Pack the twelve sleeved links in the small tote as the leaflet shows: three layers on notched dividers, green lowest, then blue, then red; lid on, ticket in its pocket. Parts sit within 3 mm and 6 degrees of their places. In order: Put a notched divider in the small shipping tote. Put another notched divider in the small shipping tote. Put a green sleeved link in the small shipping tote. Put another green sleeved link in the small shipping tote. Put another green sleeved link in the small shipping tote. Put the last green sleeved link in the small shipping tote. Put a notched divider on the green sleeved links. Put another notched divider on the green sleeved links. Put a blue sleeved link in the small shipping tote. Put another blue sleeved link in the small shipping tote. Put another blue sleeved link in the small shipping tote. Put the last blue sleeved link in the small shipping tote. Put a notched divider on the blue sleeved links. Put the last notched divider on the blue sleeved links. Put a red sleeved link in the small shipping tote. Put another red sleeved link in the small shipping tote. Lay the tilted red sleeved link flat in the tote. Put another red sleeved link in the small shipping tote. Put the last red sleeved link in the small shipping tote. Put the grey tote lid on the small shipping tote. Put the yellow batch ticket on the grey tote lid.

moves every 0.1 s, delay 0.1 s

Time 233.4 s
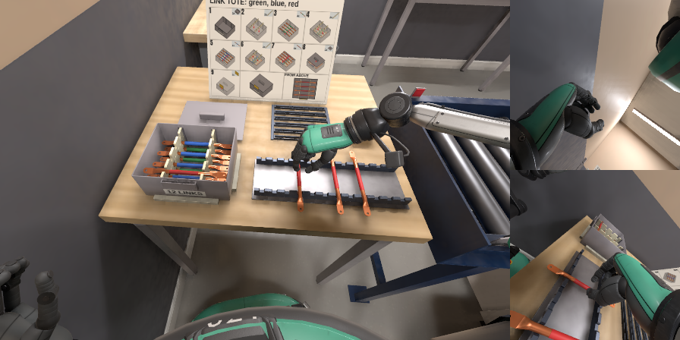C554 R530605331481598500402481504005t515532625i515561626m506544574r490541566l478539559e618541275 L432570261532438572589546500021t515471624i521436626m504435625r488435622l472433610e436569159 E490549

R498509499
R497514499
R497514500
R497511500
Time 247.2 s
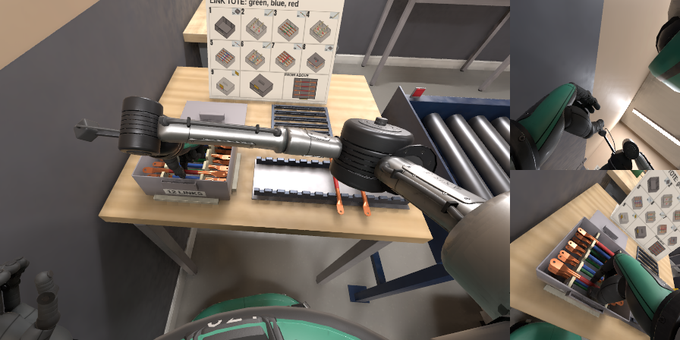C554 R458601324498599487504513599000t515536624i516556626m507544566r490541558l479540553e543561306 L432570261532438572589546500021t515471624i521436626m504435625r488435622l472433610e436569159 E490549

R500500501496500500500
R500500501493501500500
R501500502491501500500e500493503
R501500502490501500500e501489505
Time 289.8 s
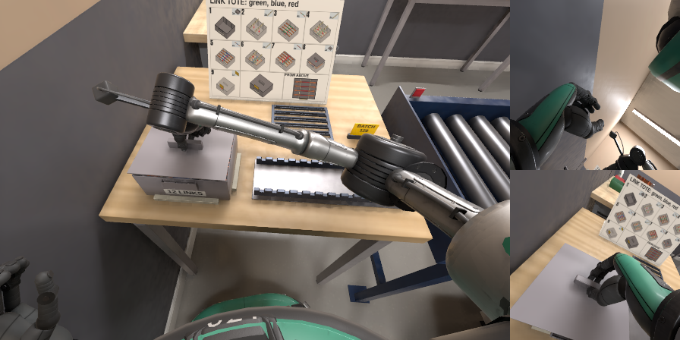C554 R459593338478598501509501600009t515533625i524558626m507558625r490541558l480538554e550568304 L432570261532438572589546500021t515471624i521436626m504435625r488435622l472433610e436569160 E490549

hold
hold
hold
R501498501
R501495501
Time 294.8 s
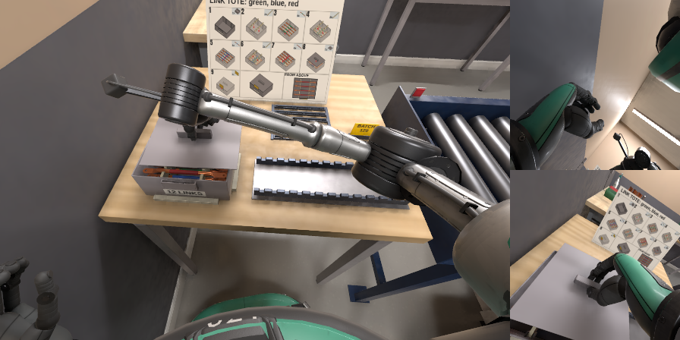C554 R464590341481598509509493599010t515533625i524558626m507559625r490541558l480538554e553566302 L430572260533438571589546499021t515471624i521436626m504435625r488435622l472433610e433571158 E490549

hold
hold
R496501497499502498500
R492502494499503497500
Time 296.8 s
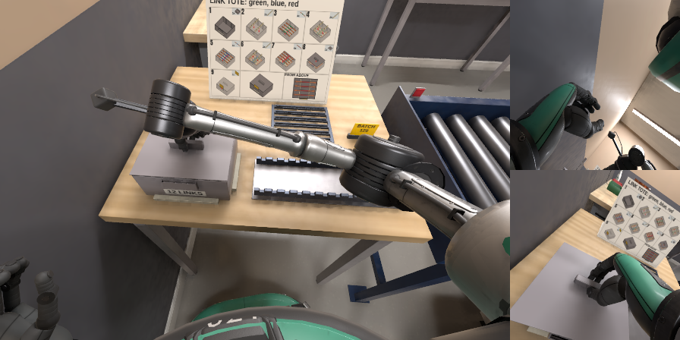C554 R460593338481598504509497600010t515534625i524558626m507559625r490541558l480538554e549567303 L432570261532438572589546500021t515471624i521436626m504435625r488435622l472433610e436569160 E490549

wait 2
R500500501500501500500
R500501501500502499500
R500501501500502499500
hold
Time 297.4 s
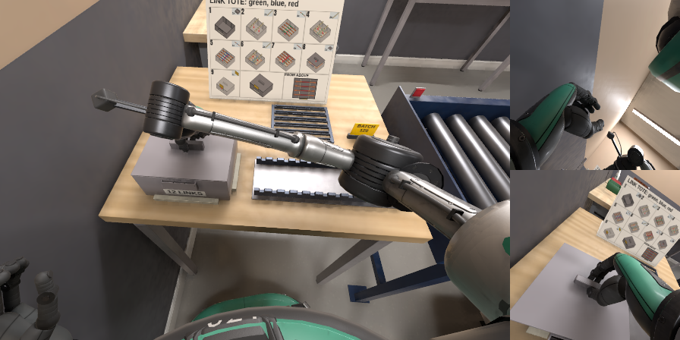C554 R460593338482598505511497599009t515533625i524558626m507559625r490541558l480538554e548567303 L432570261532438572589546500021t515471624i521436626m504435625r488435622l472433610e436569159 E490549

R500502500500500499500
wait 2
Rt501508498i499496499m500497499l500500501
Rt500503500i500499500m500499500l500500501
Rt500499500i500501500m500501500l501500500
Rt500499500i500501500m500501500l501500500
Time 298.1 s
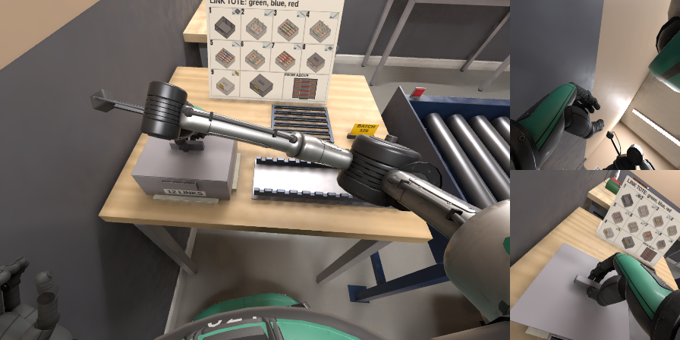C554 R460594338483598505511497599010t515533625i524558626m507559625r490541558l479538554e548567303 L432570261532438572589546500021t515471624i521436626m504435625r488435622l472433610e436569160 E490549

Rt500498500i500502500m500502500
R500501500t500498500i500503500m500503500
Rt500494500i500507500m500507500r500500501l500500501
Rt500490499i500509499m500511500r500500503l500500503
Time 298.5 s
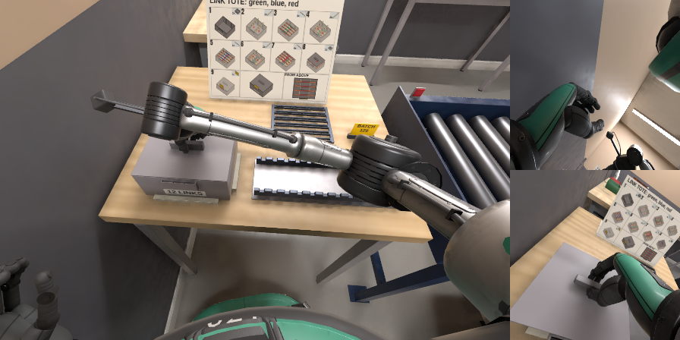C554 R459595337483598505513497599014t515532625i524560626m507561625r490541558l480538554e547569301 L430572260533438571589546499021t515471624i521436626m504435625r488435622l472433610e433571158 E490549

Rt500489499m499511500r500499503
Rt500491500i500504500
Rt500494500r500500502l500500501
Rt500499500r499500505l500501503
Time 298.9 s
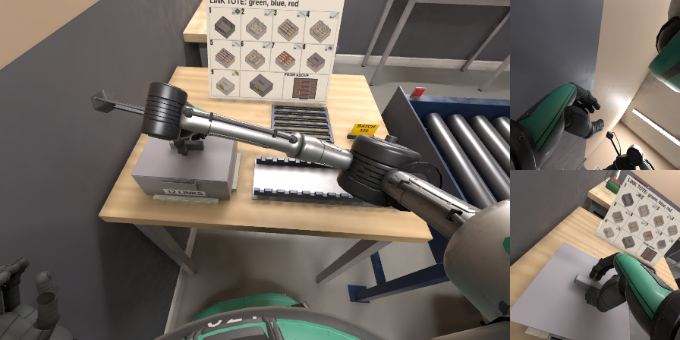C554 R459596337483598505513497599033t515522624i524569625m506572625r491540561l479538557e547569301 L430572260533438571589546499021t515471624i521436626m504435625r488435622l472433610e433571158 E490549

Rt500503500i499499499l500501502
Rt500509499i499497499m500497500r500500502l500501500
Rt501512499i499495499m500496500r500500497l501500497
Rm500496499r500500497l501500497
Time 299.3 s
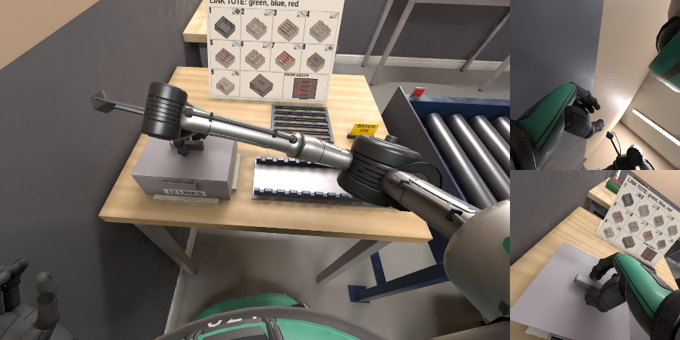C554 R460594338483598505511497599031t515524624i523568625m506573625r490540565l479539559e548567303 L432570261532438572589546500021t515471624i521436626m504435625r488435622l472433610e436569159 E490549

R500498500t500504500i500498500r500500497l501501497
R500493500t500504500i500498500m500497500r500500497l501501497e500494503
R505485502t500504499i500497500m500497500
R515479505t500504499m500496500r500500497l500500498
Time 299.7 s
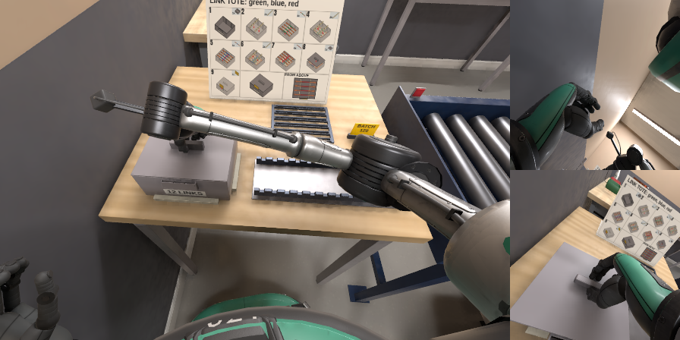C554 R459594337483598505513497599018t516533623i523564625m506568624r490540561l479540555e547567301 L430572260533438571589546499021t515471624i521436626m504435625r488435622l472433610e433571158 E490549

R529480508499500499500t500505499i500497500m500496500r500501497l500500498
R543486512499500498500
R553492514499499497500t500503500i500497500m500498500l500501498
R557496515t499495502i501502501m500500501r500499508l500499507e550496496
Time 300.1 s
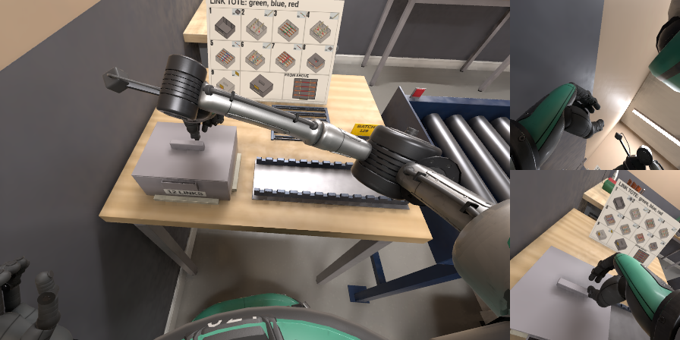C554 R473586342484599504511497599010t516537622i523560625m506564624r490541558l479540552e561565305 L432570261532438572589546500021t515471624i521436626m504435625r488435622l472433610e436570160 E490549

R557498514499499498500t499495502i501502501m500501501e551494492
R556499515499499498500t500501500i500499500m500498500r500500506l500500505e549493489
R556500515499499497500t500497500i500501500m500498500r500500502l500500502e547492485
R556502515499499497500t500498500r500500501l500500501
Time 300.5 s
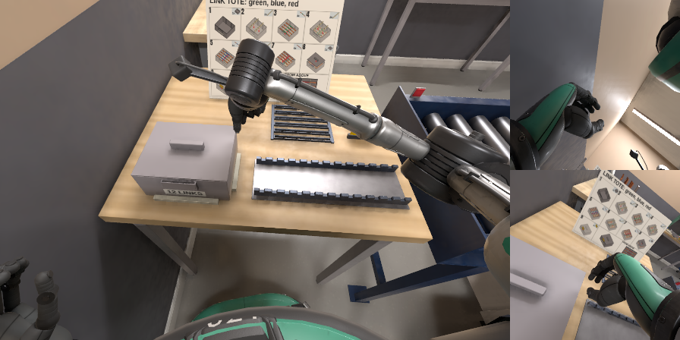C554 R492585347487599503509498600014t515534624i524561625m506564625r490540565l479539559e576563302 L432570261532438572589546500021t515471624i521436626m504435625r488435622l472433610e436569159 E490549

R556501515499499497500t500496501
R556502514
R557502514499499498500
R557503514499499498500
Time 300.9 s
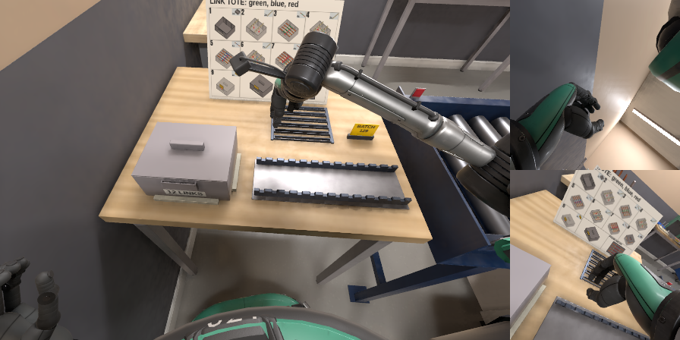C554 R518586355490600502508499600016t515531624i524562625m506562625r490540566l479539560e598558292 L432570261532438572589546500021t515471624i521436626m504435625r488435622l472433610e436570160 E490549

R556503515500499497500e534481476
R556503515500500497500
R556504515500500497500
R556505514499499498500
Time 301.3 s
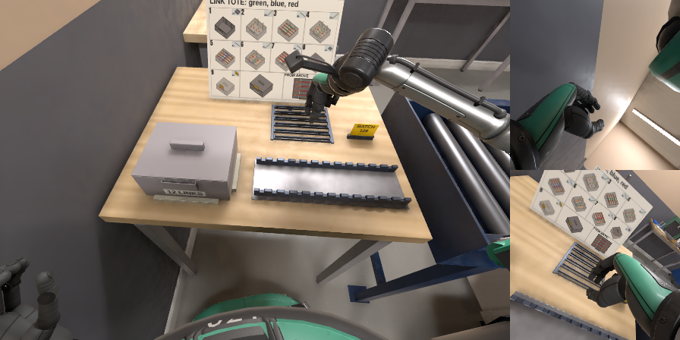C554 R540587361494600502507499600016t515531624i524562625m506562625r490540566l479539560e610551283 L432570261532438572589546500021t515471624i521436626m504435625r488435622l472433610e436570159 E490549

R556507514499499498500
R556508514499499498500
R553510513500499498500
R550511513500499498500
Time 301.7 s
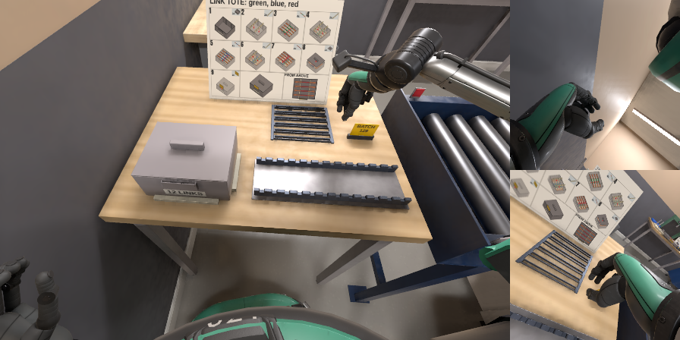C554 R560590366497600500505500600016t515531624i524562625m506562625r490540566l479539560e616546277 L432570261532438572589546500021t515471624i521436626m504435625r488435622l472433610e436570159 E490549

R543514511500500498500
R533516509500500498500
R522515505
R511512503
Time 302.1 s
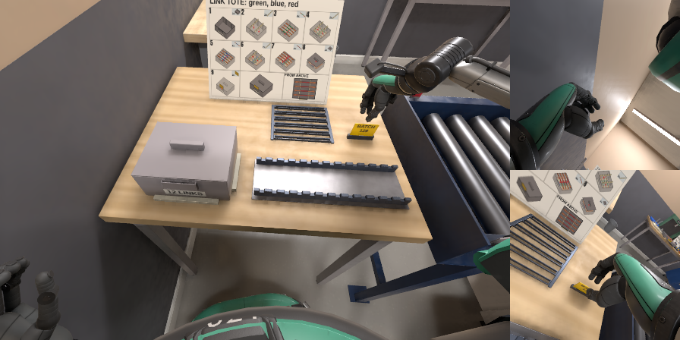C554 R579596371499600500504500600016t515531624i524562625m506562625r490540566l479539560e619543272 L432570261532438572589546500021t515471624i521436626m504435625r488435622l472433610e436570159 E490549

R505508501
hold
hold
hold
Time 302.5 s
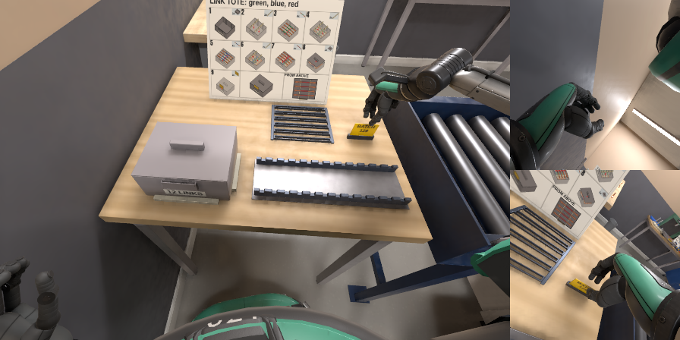C554 R581599372500600500504500600016t515531624i524562625m506562625r490540566l479539560e619544272 L432570261532438572589546500021t515471624i521436626m504435625r488435622l472433610e436570159 E490549

R500503500
R500507500
R500513501499500499500
R500515501
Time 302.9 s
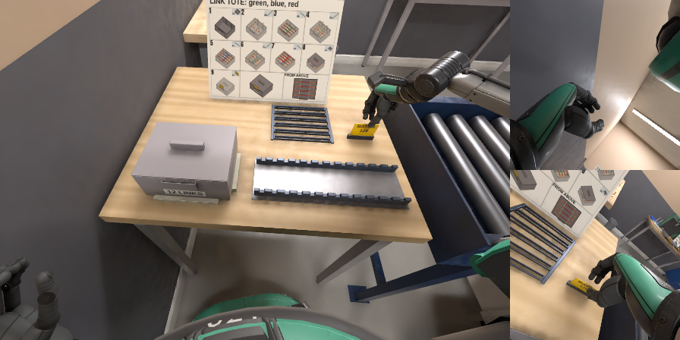C554 R581601372500600500504500600016t515531624i524562625m506562625r490540566l479539560e619545272 L432570261532438572589546500021t515471624i521436626m504435625r488435622l472433610e436570159 E490549

R499514501
R500511500
R500507499
R500505499
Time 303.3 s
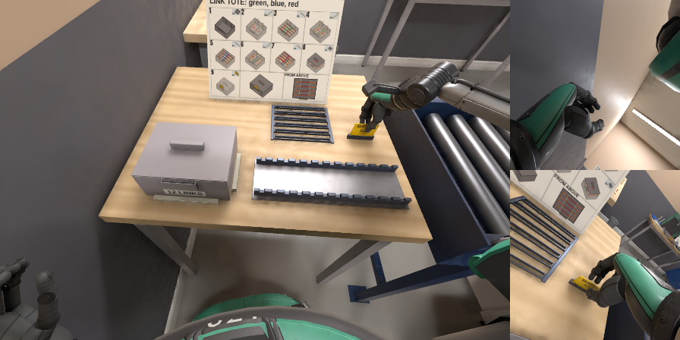C554 R581606372501600499504501600016t515531624i524562625m506562625r490540566l479539560e618546273 L432570261532438572589546500021t515471624i521436626m504435625r488435622l472433610e436570159 E490549

hold
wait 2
Rt500503500i500497500m500498500
Rt500505500i500495500m500496500
Rt500505500
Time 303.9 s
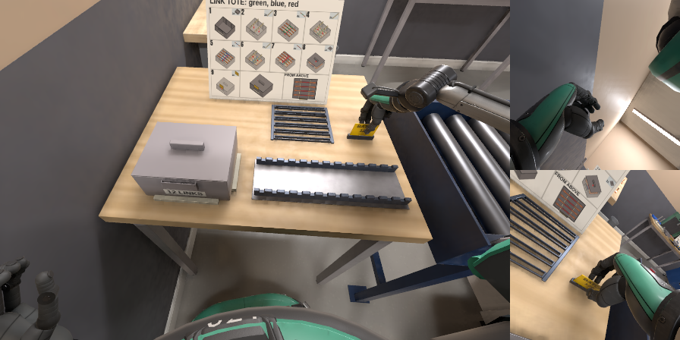C554 R581607372501600499504501600013t515532624i524561625m506561625r490540566l479539560e618547273 L432570261532438572589546500021t515471624i521436626m504435625r488435622l472433610e436570159 E490549

Rt500505500i500495500m500496500
Rt500505500i500495500m500496500
Rt500504500i500495500m500496500
Rt500505500i500495500m500496500
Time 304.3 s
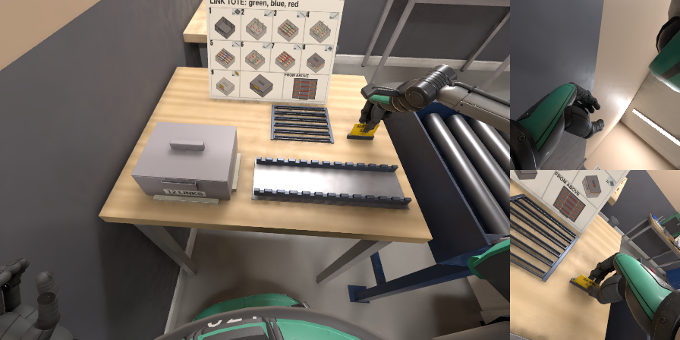C554 R581607372501600499504501600002t515538625i524555626m506556625r490540566l479539560e618547273 L432570261532438572589546500021t515471624i521436626m504435625r488435622l472433610e436570159 E490549

Rt499500500i500499500m501496500
Rt500503499i499498499m501500500
Rt500507497i499496498m500499499r500501499l500500499
Rt501513496i499494498m499498498r500500497l501500497
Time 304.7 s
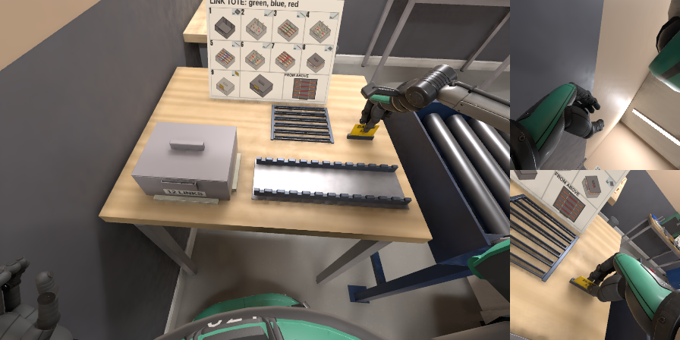C554 R581607372501600499504501600000t515539625i524553626m507554625r490540566l479539560e618547273 L432570261532438572589546500021t515471624i521436626m504435625r488435622l472433610e436570160 E490549

Rt501513496m499496498
R500499500i498493498r500500497l501501497
R500496500t501511496i498493497m500495498r500500497l501501497
R500492500
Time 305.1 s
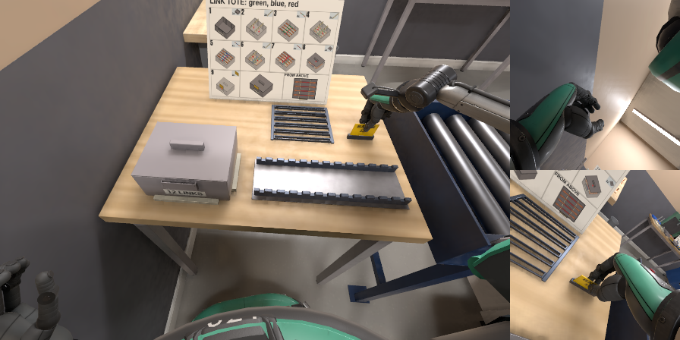C554 R581607372500600499504501600000t515541624i524553626m506554625r491540563l479539556e618546273 L432570261532438572589546500021t515471624i521436626m504435625r488435622l472433610e436570159 E490549

R500488500r500500497l500500498
R500486500r499500497l500500498
R500490500
Rr500501498l500501498
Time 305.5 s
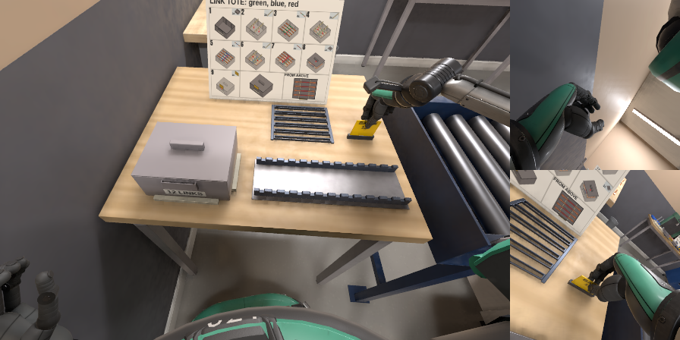C554 R581603372500600499505501600000t515541624i524553625m506554625r491540559l479540554e619545273 L432570261532438572589546500021t515471624i521436626m504435625r488435622l472433610e436570159 E490549

hold
hold
Rr500501499l501499501
hold
hold
Rl501499501
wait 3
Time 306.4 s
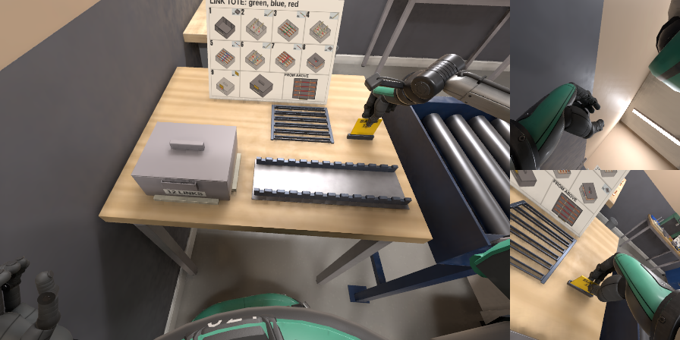C554 R581602372501600499504501600000t515541624i524553625m506554625r491541557l480539553e619545273 L432570261532438572589546500021t515471624i521436626m504435625r488435622l472433610e436570159 E490549

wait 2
R498496499
R494491497
R485486493
R474484489500500499500
R462483484500501499500e498499505
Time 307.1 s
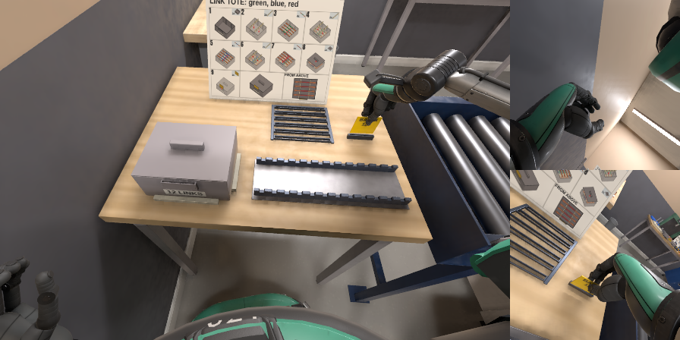C554 R578599371500600499504501600000t515541624i524553625m506554625r491541557l480539553e619544272 L432570261532438572589546500021t515471624i521436626m504435625r488435622l472433610e436570159 E490549

R454483480500501499500
R451484478500501498500
R449486478500500498500
R449488478500500498500
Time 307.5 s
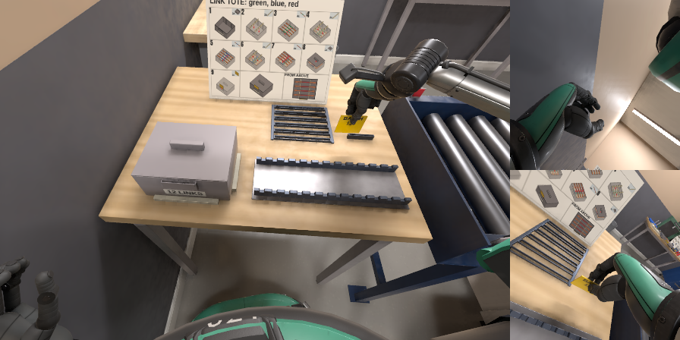C554 R562592363502600500506500600000t515541624i524553625m506554625r491541557l480539553e617545275 L432570261532438572589546500021t515471624i521436626m504435625r488435622l472433610e436569159 E490549

R448489478500500498500
R448489478500501498500
R448489478e471515528
R448490477500501498500e468514529
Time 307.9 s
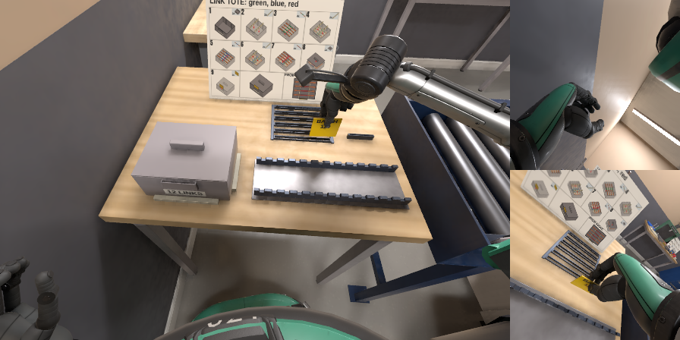C554 R539587353505600501507499600000t515541624i524553625m506554625r491541557l480539553e606554287 L432570261532438572589546500021t515471624i521436626m504435625r488435622l472433610e436569159 E490549

R448490477e463513530
R448491477500500498500
R448491478500500498500
R448491477500501498500
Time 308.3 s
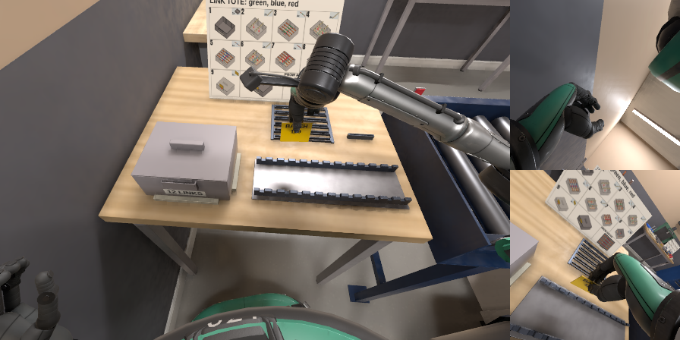C554 R521584344507600501507498600000t515541624i524553625m506554625r491541557l480539553e595558295 L432570261532438572589546500021t515471624i521436626m504435625r488435622l472433610e436569159 E490549

R448491477500501498500e449500526
R447491477e453481528
R448492477500500498500e455462529
R449493477500501498500e454454525
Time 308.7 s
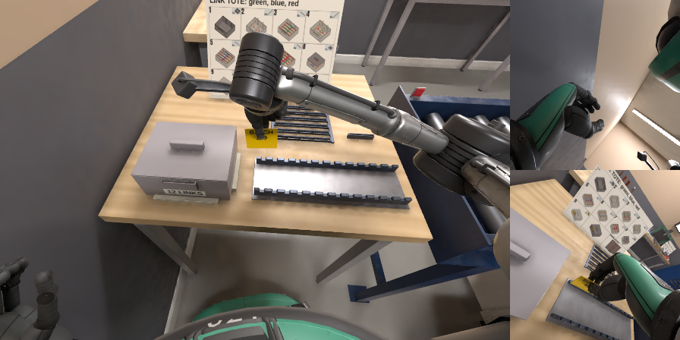C554 R499582333510600501510498600000t515541624i524553625m506554625r491541557l480539553e574559303 L430572260533438571589546499021t515471624i521436626m504435625r488435622l472433610e433571158 E490549

R449494478500501498500e450456519
R448495477e446463511
R448497477500500499500e445467505
R451499478500500499500e446466499
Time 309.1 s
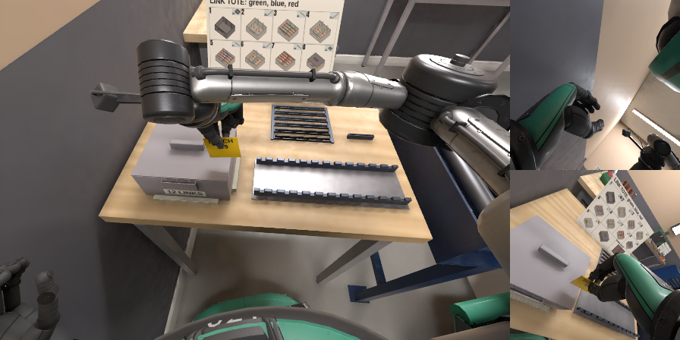C554 R477578324513599502509497600000t515541624i524553625m506554625r491541557l480539553e549537313 L432570261532438572589546500021t515471624i521436626m504435625r488435622l472433610e436569159 E490549

R456502480500501499500e451467495
R464505484500501499500e459475492
R473509488e469490492
R484509493
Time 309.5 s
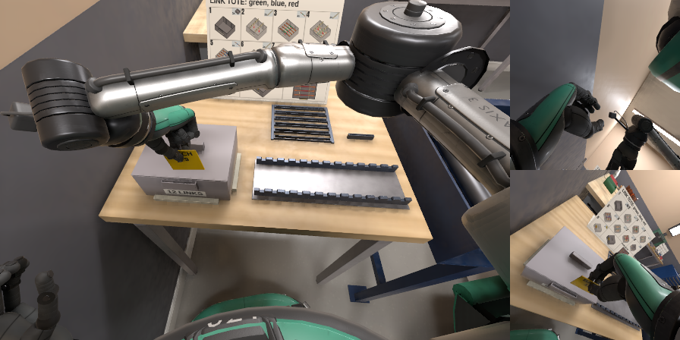C554 R460579316515599502511496599000t515541624i524553625m506554625r491541557l480539553e532527310 L432570261532438572589546500021t515471624i521436626m504435625r488435622l472433610e436569159 E490549

R493509497
hold
R500502500
hold
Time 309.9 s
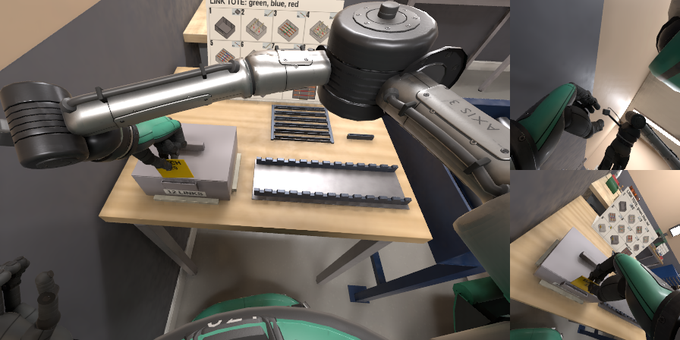C554 R457582315515599502510497599000t515541624i524553625m506554625r491541557l480539553e530529310 L432570261532438572589546500021t515471624i521436626m504435625r488435622l472433610e436570160 E490549

hold
R500504500499500500500
R500509500499500499500
R500511500
R499509500
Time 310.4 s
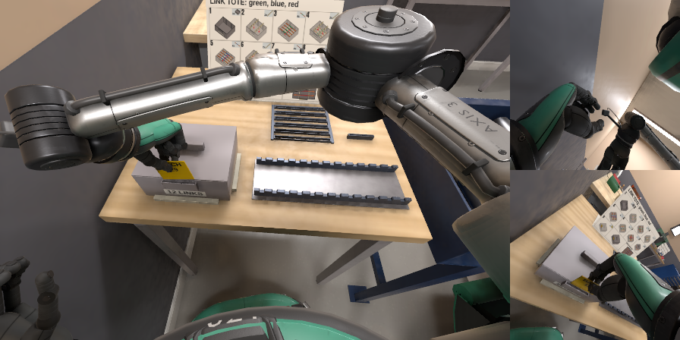C554 R457585315516599501510498599000t515541624i524553625m506554625r491541557l480539553e530530310 L432570261532438572589546500021t515471624i521436626m504435625r488435622l472433610e436570160 E490549

R497505501
R495503500500500501500
R498503500500500504500
R502505499500500508500
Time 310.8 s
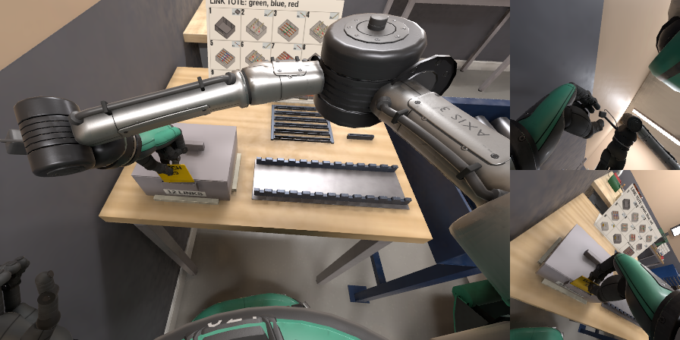C554 R456587315516599501510498599000t515541624i524553625m506554625r491541557l480539553e529531309 L432570261532438572589546500021t515471624i521436626m504435625r488435622l472433610e436570159 E490549

R505508500501500509500
R506509500501500508500
R504509499500500505500
R503508499
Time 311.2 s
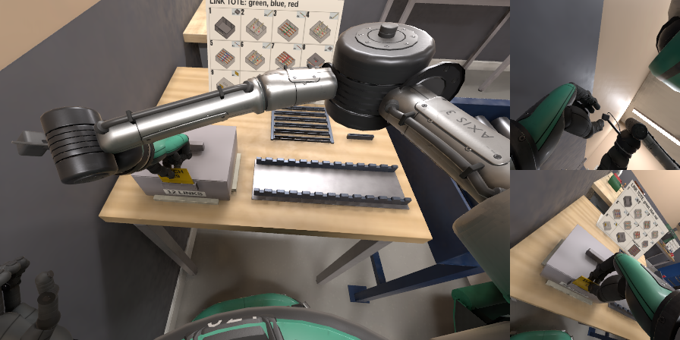C554 R457590315504600502511498599000t515541624i524553625m506554625r491541557l480539553e535534311 L432570261532438572589546500021t515471624i521436626m504435625r488435622l472433610e436570159 E490549

R501506500
R501504500
R500502500
hold
